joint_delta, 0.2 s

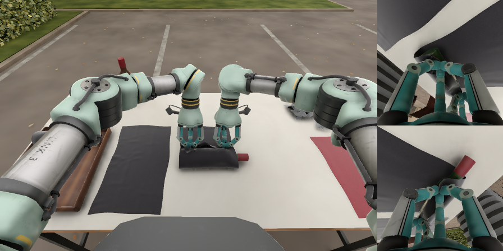R joints 89 21 -104 70 142 -108 -98, 523 -134 881, -32 0 -95, -95 0 32, 0, tips 0 -10 144, 7 3 143, -7 3 143. L joints 88 1 -103 55 -105 109 16, 522 -6 881, -32 0 -95, 95 0 -32, 0, tips 0 7 142, 6 -2 142, -6 -3 143. Torso joints 359. Base. Head 0 45. Camera 109 -1 1396, 70 0 -71, 0 -100 0

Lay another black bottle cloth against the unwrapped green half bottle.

R497501502500491506497510t500516490i479489485m521489485 L498501501503496492507500t500494497i490505494m511505493 B500500500 E500500
